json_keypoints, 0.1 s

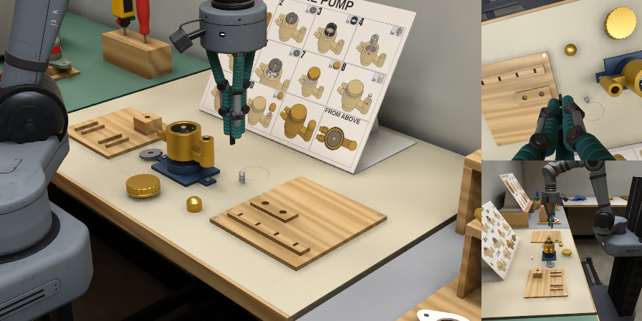R 456 -25 137, 0 0 -100, -49 87 0, 5. Camera -300 -847 633, 61 65 -44, 73 -69 -1
{"arm": {"points": [456.2, -24.9, 256.7, 462.6, -36.1, 136.7, 450.4, -14.1, 136.7]}}

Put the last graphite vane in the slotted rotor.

{"arm": {"points": [465.8, 23.4, 256.7, 471.3, 15.2, 136.7, 461.5, 32.6, 136.7]}}
